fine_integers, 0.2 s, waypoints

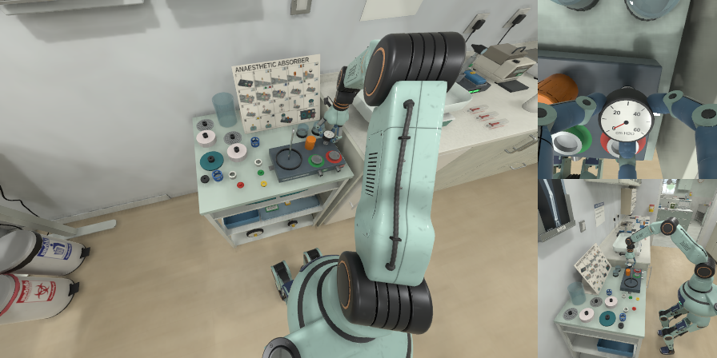R 495 -270 93, -1 0 -100, -50 -86 0, 44, tips 0 -31 145, 25 15 145, -25 15 145. Base. Head -20 59. Camera 38 187 681, 49 -18 -86, -34 -94 0
49525,-26956,9293,-30320,8183,148,4354,0,-3075,14520,2504,1487,14514,-2547,1476,14496,0,0,0,-3518,10268

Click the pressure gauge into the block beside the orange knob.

49490,-27050,8493,-30321,8180,150,2859,0,-171,13135,-987,-574,12241,940,-507,12305,0,0,0,-3519,10268
